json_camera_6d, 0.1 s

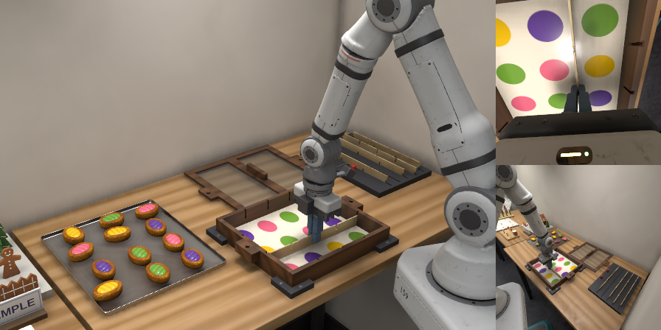R 154 164 1511, -2 89 46, 62 37 -70, 2. Base. Camera 869, 1 -89 -46
{"arm": {"position": [0.154, 0.164, 1.511], "rotation": [0.788, -0.271, 0.553, 0.615, 0.370, -0.696], "gripper": 0.002}, "base": [0.000, 0.000, 0.000]}

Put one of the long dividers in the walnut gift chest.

{"arm": {"position": [0.154, 0.168, 1.513], "rotation": [0.788, -0.271, 0.553, 0.616, 0.371, -0.695], "gripper": 0.000}, "base": [0.000, 0.000, 0.000]}
